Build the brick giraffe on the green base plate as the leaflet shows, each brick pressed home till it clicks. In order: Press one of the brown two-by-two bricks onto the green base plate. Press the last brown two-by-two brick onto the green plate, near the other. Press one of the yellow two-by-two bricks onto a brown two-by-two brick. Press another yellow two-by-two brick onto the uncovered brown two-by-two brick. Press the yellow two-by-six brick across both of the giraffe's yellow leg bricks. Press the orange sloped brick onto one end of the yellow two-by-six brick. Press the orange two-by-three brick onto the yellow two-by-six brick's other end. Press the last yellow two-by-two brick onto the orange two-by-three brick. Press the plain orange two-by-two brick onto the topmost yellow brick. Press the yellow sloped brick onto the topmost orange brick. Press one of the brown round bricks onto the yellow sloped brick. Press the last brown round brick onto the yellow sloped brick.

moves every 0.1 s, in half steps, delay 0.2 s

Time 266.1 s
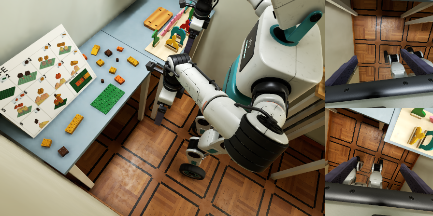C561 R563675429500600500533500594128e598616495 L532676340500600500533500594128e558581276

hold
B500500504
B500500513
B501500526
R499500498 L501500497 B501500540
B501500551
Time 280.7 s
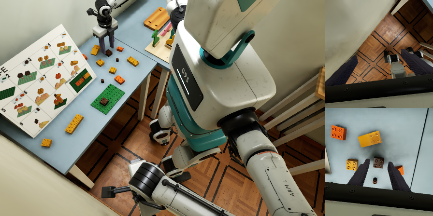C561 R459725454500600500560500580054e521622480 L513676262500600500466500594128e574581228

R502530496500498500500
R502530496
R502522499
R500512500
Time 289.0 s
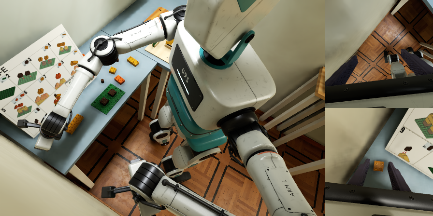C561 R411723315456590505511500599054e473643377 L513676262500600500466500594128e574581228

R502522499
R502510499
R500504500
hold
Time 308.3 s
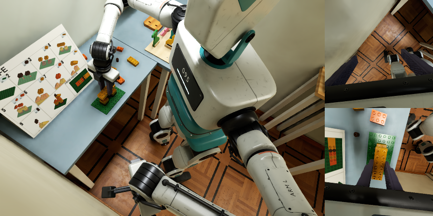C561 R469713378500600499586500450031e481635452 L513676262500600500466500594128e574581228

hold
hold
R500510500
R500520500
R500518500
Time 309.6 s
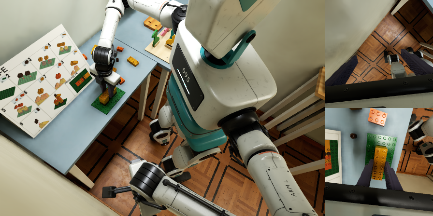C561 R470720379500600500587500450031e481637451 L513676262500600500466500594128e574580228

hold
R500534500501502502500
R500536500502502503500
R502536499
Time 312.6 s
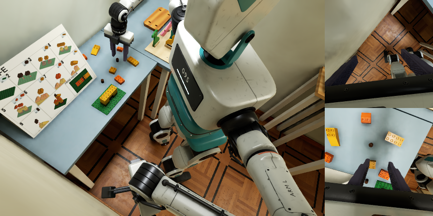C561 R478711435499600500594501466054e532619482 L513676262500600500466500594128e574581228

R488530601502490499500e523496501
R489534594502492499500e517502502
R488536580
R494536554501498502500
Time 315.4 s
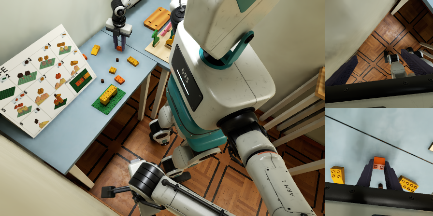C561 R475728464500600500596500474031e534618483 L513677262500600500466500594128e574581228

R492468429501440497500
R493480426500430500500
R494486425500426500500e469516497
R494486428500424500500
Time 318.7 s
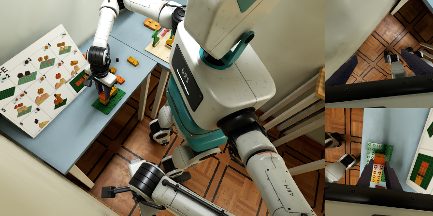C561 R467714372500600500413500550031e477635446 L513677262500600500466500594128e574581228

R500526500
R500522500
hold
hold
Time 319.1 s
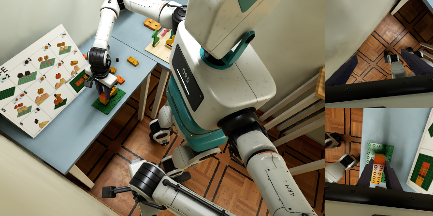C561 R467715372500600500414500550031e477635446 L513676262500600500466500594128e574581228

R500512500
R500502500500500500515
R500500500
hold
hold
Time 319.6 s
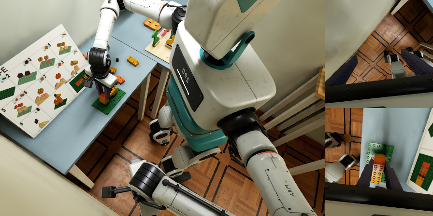C561 R467715372500600500414500550031e477635446 L513677262500600500466500594128e574581228

R500500500
hold
hold
R501482502
R502466508500504500500
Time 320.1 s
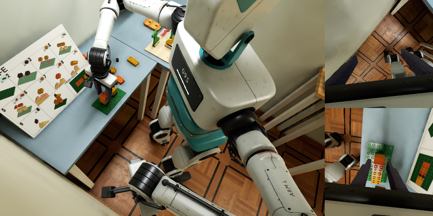C561 R467715372500600500414500550046e477635446 L513676262500600500466500594128e574581228

R508462526500524500500
R515468542500546500508
R518476552500560500500
R519484554499566498500
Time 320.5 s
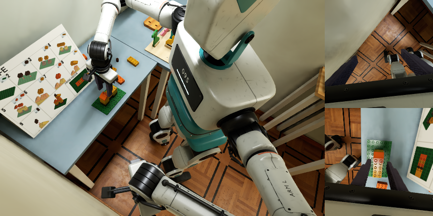C561 R468708376499600500420500561046e479633449 L513677261500600500466500594128e574581228

R519492554499570498500
R519496554502570499500
R520502555502570499500e543484540
R517508555500570500500
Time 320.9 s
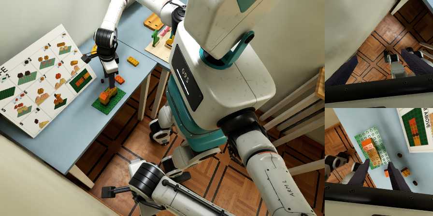C561 R472705388500600499460500592054e488631460 L513677262500600500466500594128e574581228

R518518552500570500500
R518528547501570497500
R514538540501570497500
R511546535500568500500
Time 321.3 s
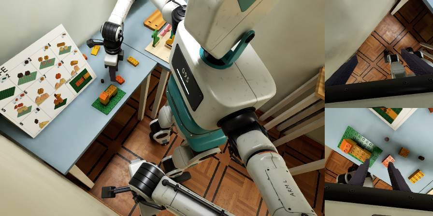C561 R477708399500600500512500599054e498628469 L513677262500600500466500594128e574581228

R512552533500558500500
R511554528500546500500
R506548519500528500500
R502536508
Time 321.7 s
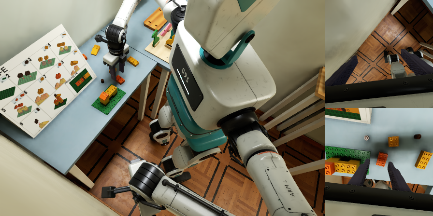C561 R479718407501600500556500583054e505628473 L513676262500600500466500594128e574581228

R499518503
R500506500
hold
hold
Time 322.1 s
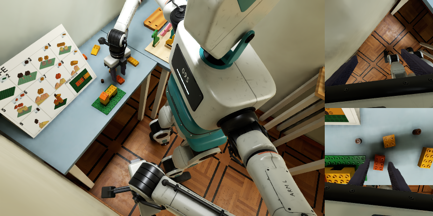C561 R480725409501600500562500578054e506629474 L513677262500600500466500594128e574581228

R503514498
R507528496
R506530499
R500522500
R500512500
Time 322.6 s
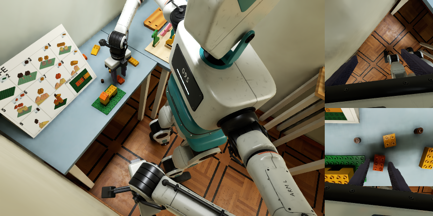C561 R481728408501600500562500578054e505630473 L513677262500600500466500594128e574581228

hold
hold
R500498500500500500467
hold
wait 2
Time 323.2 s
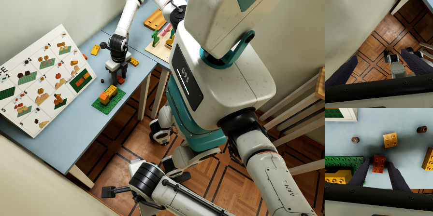C561 R481731408501600500562500578054e504631472 L513677262500600500466500594128e574581228

hold
hold
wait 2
R500482500
R499462498500506500500
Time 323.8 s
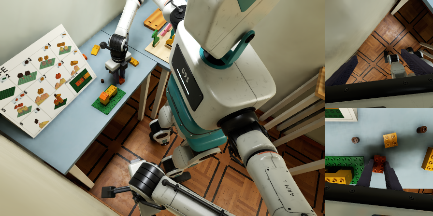C561 R481731408501600500562500578031e504631472 L513677262500600500466500594128e574581228

R498452492500528500500
R497450486500552500500
R494452481500564500500
R493456476500568500500
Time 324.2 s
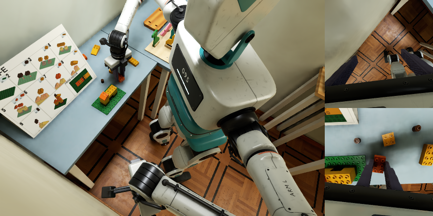C561 R480724408500600500569500573031e505630473 L513676262500600500466500594128e574581228

R492460470500568500500
R491466464500568500500e469502481
R489470460500568500500e462504473
R487476457500570500500e458504471
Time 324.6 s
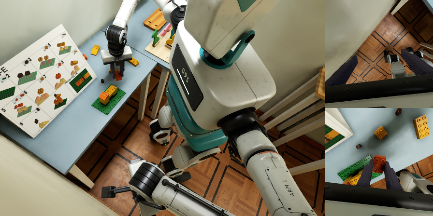C561 R479714403500600500595500531031e503629472 L513677262500600500466500594128e574581228

R486480455500570500500
R488484454500566500500
R487490452500556500500
R487498452500542500500
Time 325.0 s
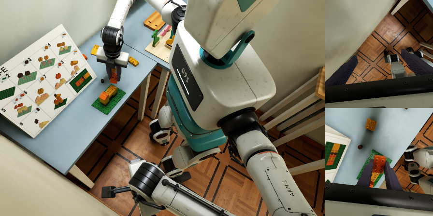C561 R476708393500600500598500479031e494630466 L513677262500600500466500594128e574581228

R489510465498522501500
R496520484498508501500
R500516496
hold
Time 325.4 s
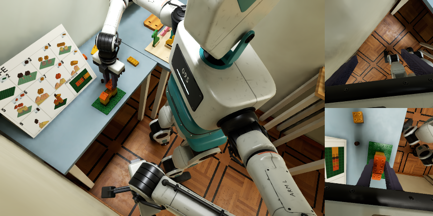C561 R474708384500600500587500450031e486633458 L513677261500600500466500594128e574581228

hold
hold
R498510501
R498518501
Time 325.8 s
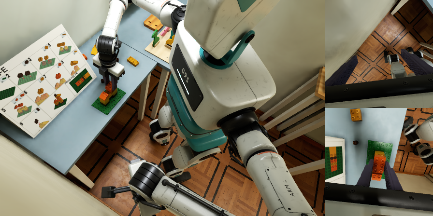C561 R474710383500600500586500449031e486634457 L513677262500600500466500594128e574581228

R500518500
R502512499
R500508500
R500510500
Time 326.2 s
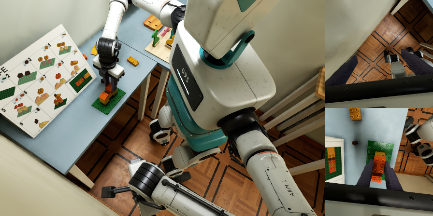C561 R473713383500600500586500449031e486635457 L513677262500600500466500594128e574581228

R500520500
R501530502
R501528502
hold
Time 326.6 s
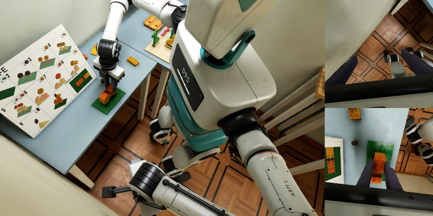C561 R473715383499600500586500449031e486636457 L513676262500600500466500594128e574581228

hold
R501514502
R500502500500500500515
R500500500
hold
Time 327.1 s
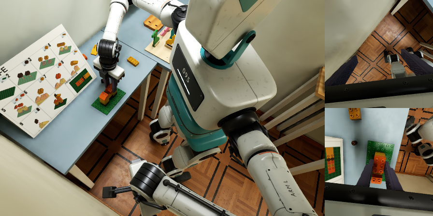C561 R473715383499600500586500449031e486636457 L513677262500600500466500594128e574581228

hold
hold
hold
R502484503
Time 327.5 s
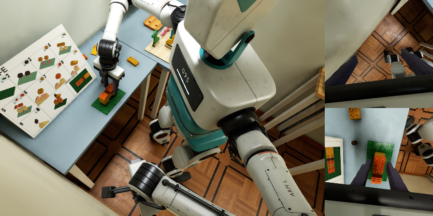C561 R473715383499600500586500449046e486636457 L513676262500600500466500594128e574581228

R506468510
R521474534500496500500
R538490559500494500508
R551506577502490499500
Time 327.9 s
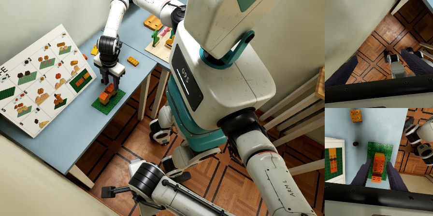C561 R474710385499600500586501450046e487635458 L513676261500600500466500594128e574581228

R551518586502486499500
R541526592499486498500
R522528596499486498500
R486526584502488499500
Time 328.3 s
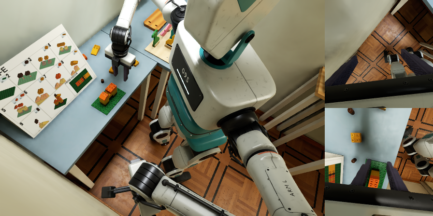C561 R485712402499600500590501457053e502630471 L513677262500600500466500594128e574581228

R452524566502488499500
R429524549502490499500
R425526538500492500500
R447530523500494500500
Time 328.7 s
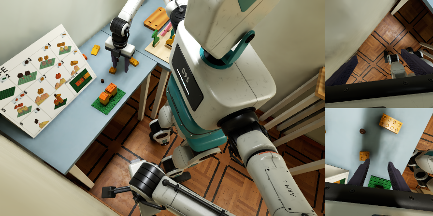C561 R480718419500600500594500466054e517624479 L513677262500600500466500594128e574581228

R472528511
R490518503
hold
hold
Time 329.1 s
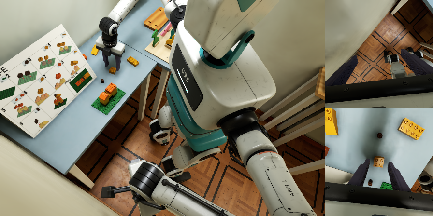C561 R470724424501600500595499469054e513626477 L513676262500600500466500594128e574581228

hold
hold
R501516497
R501532497
R501532497
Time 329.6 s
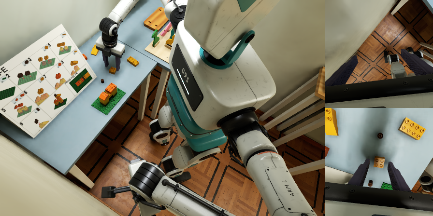C561 R470724423500600500595500469054e512626477 L513676262500600500466500594128e574581228

R500522500
R502512499
hold
hold
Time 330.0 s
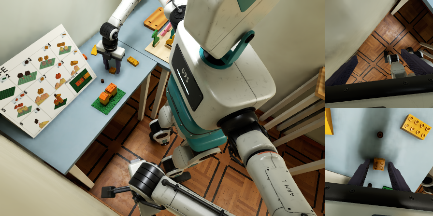C561 R470730423500600500595500469054e510628476 L513677262500600500466500594128e574581228

R500500500500500500467
hold
hold
hold
hold
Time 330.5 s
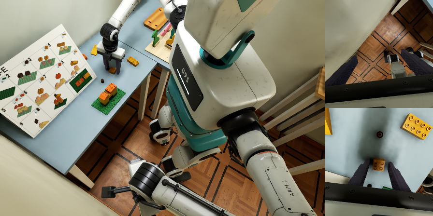C561 R470731423500600500595500469046e510628476 L513677262500600500466500594128e574581228

hold
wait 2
R499478498
R501454490500502500500
R505438465500508500500
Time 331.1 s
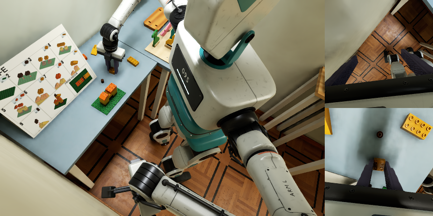C561 R470730423500600500595500469031e510628476 L513677262500600500466500594128e574581228

R508434438500512500500
R509436419500514500500
R509442410500516500500e440512467
R511446406500518500500
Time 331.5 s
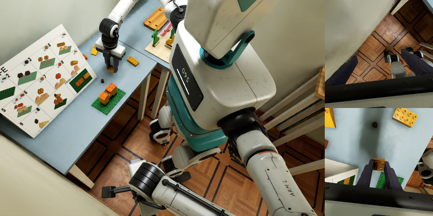C561 R471717413500600500593500463031e509627476 L513676262500600500466500594128e574581228

R511450409500516500500
R511462418499512498500
R509474431499508498500
R507496455
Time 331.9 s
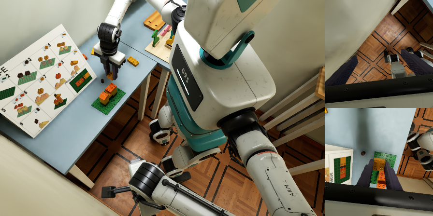C561 R473705394499600500588501452031e495630467 L513677262500600500466500594128e574581228

R502512476
R501514493
hold
R500500500
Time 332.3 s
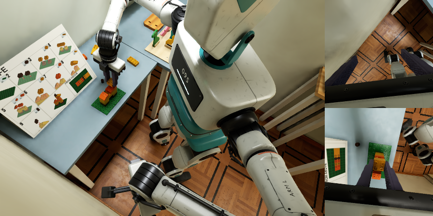C561 R474705385500600500586500450031e487632459 L513677262500600500466500594128e574581228

hold
R500502500
R500510500
R500518500500502500500
R500518500
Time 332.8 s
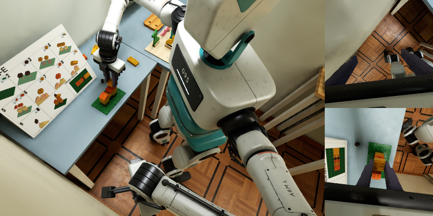C561 R474706385500600500586500450031e487632459 L513677262500600500466500594128e574581228

R500512500
R500508500
R500510500
R500516500
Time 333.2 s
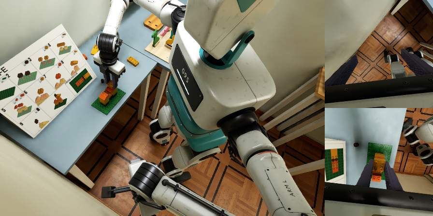C561 R474709385500600500586500449031e487634459 L513677262500600500466500594128e574581228

R500524500
R500522500
hold
hold
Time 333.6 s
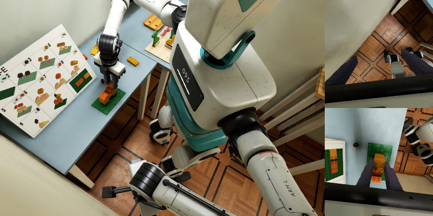C561 R474710385500600500586500449031e487634459 L513676262499600500466500594128e574581228

R500510500
R500502500500500500515
R500500500
hold
hold
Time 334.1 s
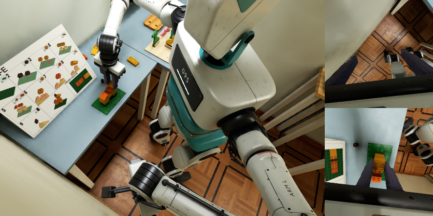C561 R474710385500600500586500449031e487634459 L513677262500600500466500594128e574581228

hold
hold
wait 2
R499482503
R501464511
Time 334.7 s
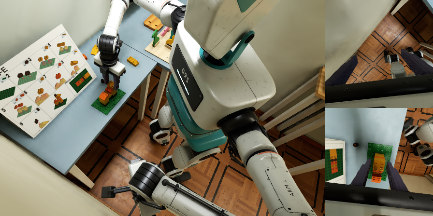C561 R474710385500600500586500449046e487634459 L513676262500600500466500594128e574581228

R506456538
R508458567500500500508
R507464586495504503500
R503476595490508506500
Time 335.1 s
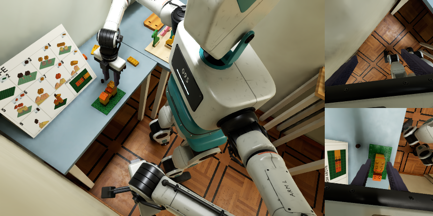C561 R475704389500600500586500449046e490631462 L513677261500600500466500594128e574581228

R487490595484510509500
R468502589482510513500
R446514579480512514500
R428524568480512514500e558488513
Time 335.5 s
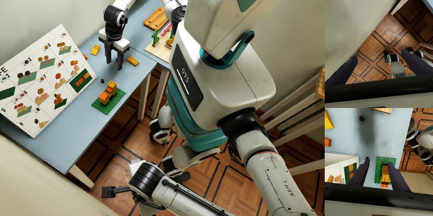C561 R474698408495600492583500445054e515623478 L513676262500600500466500594128e574581228

R417532556483512514500e521502504
R412536548484512516500
R412538543482512517500
R412540543484512516500
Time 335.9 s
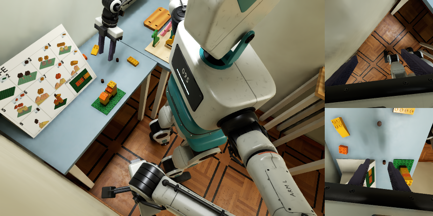C561 R460703423484596479578499438054e529620482 L513676262500600500466500594128e574581228

R414540542488508511500
R415540541493506508500
R422544537
R434546533
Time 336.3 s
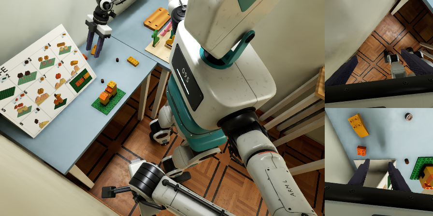C561 R441711433472591469573499432054e524622481 L513676262500600500466500594128e574581228

R458544519500500500500
R480534509
R495520503
hold
